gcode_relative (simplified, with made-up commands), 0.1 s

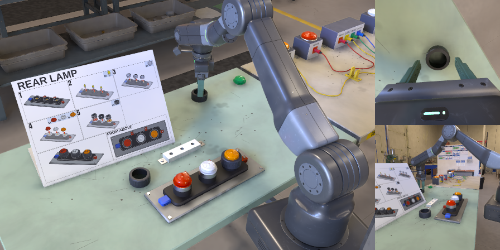R 745 7 908, 0 0 -100, 93 -37 0, 78. Base. Camera -429 561 1700, 74 -32 -60, -38 -92 2

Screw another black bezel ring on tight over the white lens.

G91 G1 X-0.2 Y0.3 Z-6.7
